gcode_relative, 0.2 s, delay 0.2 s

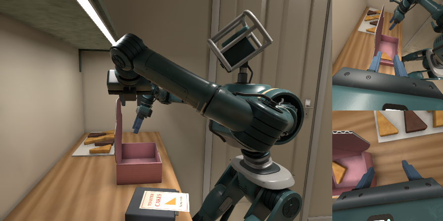R 434 -241 971, 35 -2 -94, -6 -100 0, 78. L 494 129 1148, -11 -79 -60, -99 14 0, 34. Base. Camera 564 771 1224, -26 -95 -16, -96 26 2

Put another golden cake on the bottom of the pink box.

T1 G91 G1 X1.9 Y-47.2 Z-1.5 A0.0 B0.4 C0.7 S78.0
